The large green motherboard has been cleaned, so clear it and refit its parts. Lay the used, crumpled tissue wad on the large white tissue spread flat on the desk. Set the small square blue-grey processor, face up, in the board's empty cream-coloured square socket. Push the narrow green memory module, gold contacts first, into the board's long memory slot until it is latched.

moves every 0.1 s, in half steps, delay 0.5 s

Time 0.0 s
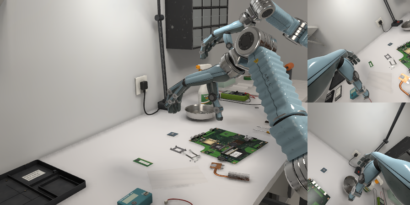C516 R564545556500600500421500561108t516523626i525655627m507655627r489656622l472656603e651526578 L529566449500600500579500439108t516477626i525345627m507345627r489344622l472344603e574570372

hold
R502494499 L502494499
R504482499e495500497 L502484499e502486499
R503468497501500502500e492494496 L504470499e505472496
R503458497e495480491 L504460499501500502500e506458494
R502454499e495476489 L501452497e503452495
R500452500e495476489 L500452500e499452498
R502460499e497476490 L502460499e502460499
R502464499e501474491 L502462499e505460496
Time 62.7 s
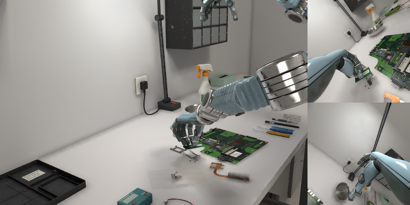C516 R564507556500600500421500561108t516523626i525655627m507655627r489656622l472656603e648503569 L537607493499600502548502412012t516426627i524399628m506396628r488404623l472402607e566538388

L569528514498478501500
L545536509497486499500
L523536506
L507526502
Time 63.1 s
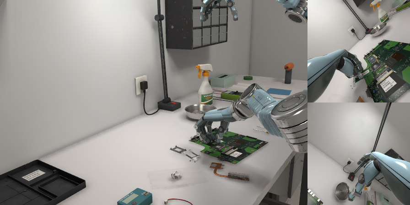C516 R564507557500600500421500561108t516523626i525655627m507655627r489656622l472656603e648503569 L558607497498600503569504427012t516426627i524399628m506396628r488404623l472402607e574558391

hold
L502502499
hold
hold
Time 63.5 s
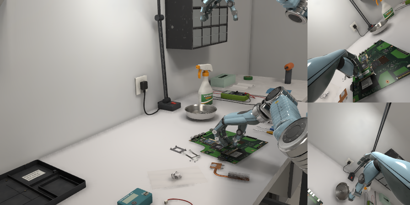C516 R564507557500600500421500561108t516523626i525655627m507655627r489656622l472656603e648503569 L566613499497600502575503434012t516426627i524399628m506396628r488404623l472402607e581571397

L500500500
L499502503500498500500
hold
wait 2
L497500499502500499500
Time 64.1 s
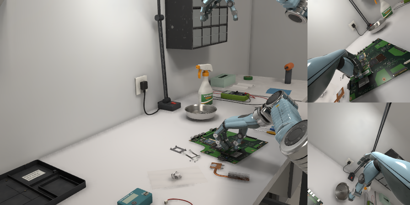C516 R564507556500600500421500561108t516523626i525655627m507655627r489656622l472656603e648503569 L566615499498600502575503434012t516426627i524399628m506396628r488404623l472402607e582571397

hold
hold
L500502500
L500502500500498500500
hold
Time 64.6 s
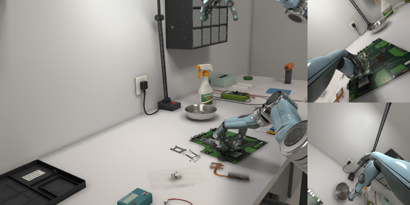C516 R564507557500600500421500561108t516523626i525655627m507655627r489656622l472656603e648503569 L566615499498600503575503434012t516426627i524399628m506396628r488404623l472402607e582572397

hold
Lt501492497
Lt501495499i500502499m500503499r500497500l500497500
Lt501500501i500496500m500499499r500491500l500491500
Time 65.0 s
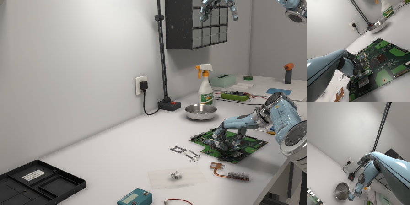C516 R564507557500600500421500561108t516523626i525655627m507655627r489656622l472656603e648503569 L565616499498600503575503434012t516426627i524399628m506396628r488404623l472402607e582572397

Lt501502501i501493500m500496499r500487500l500488500
Lt501503500i501492500m500495499l500489499
Lt500506500i500495500
Lm500499500
L500498500t500501500
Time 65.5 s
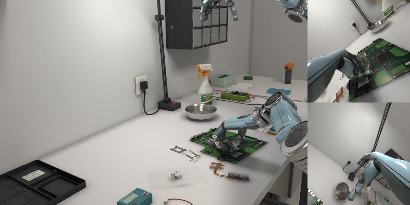C516 R564507556500600500421500561108t516523626i525655627m507655627r489656622l472656603e648503569 L565616499498600503576503435012t516426627i524398627m506395628r488401623l472398607e582572397

L500496500t500498499
L500494500
L502492499t500499499
Lt500501500
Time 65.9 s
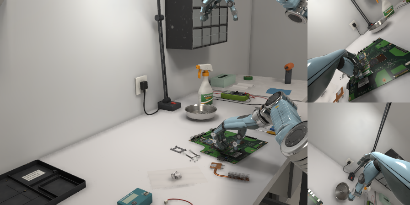C516 R564507557500600500421500561108t516523626i525655627m507655627r489656622l472656603e648503569 L565615499498600503576503435022t516430627i525391628m506391627r488391623l472388606e582572397

L500498500
hold
hold
L505500496497504497500t500498501i500505500m500505500r500505500l500505500
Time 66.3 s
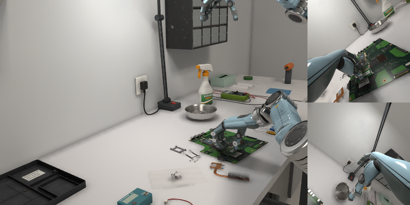C516 R564507557500600500421500561108t516523626i525655627m507655627r489656622l472656603e648503569 L565615499498600503576503435022t516430627i525391628m506391627r488391623l472387606e582572397

L509502495494508495500t500495499
L505502496i500501500m500501500
L502502499i500502500m500501500
L500502500t500499500m500501500
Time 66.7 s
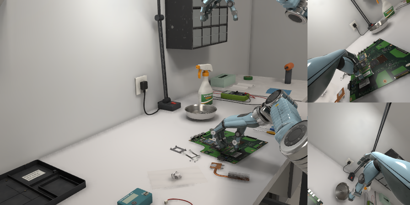C516 R564507557500600500421500561108t516523626i525655627m507655627r489656622l472656603e648503569 L565614499498600503576503435023t516431628i525391628m506391627r488391623l472387606e582572398

Lt500501500
hold
Lt500500499
hold
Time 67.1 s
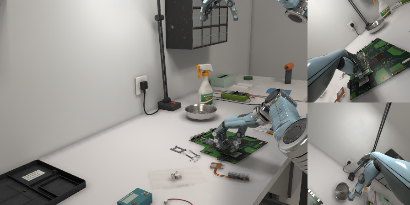C516 R564507556500600500421500561108t516523626i525655627m507655627r489656622l472656603e648503569 L567615498500600500574500432015t516426627i525394628m506395627r488396623l472392606e581570397

L500502500
L500504500
L502506499
L502506499
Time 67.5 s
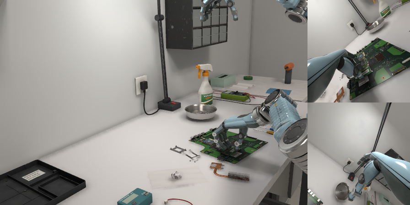C516 R564507557500600500421500561108t516523626i525655627m507655627r489656622l472656603e648503569 L567615498500600500574500432013t516426626i525396628m506396627r488396623l472392606e581570397

L502506499
L502508499e496496501
L502500499e498500501
Le502504499
L500500500i501499500
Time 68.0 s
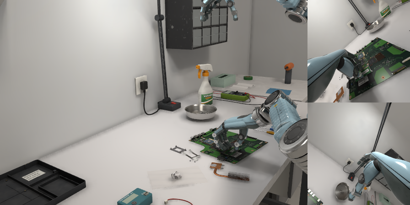C516 R564507556500600500421500561108t516523626i525655627m507655627r489656622l472656603e648503569 L566616498500600501574500432013t516426626i525397627m506396627r488396623l472392606e581571397

hold
hold
hold
L500500500498506501500
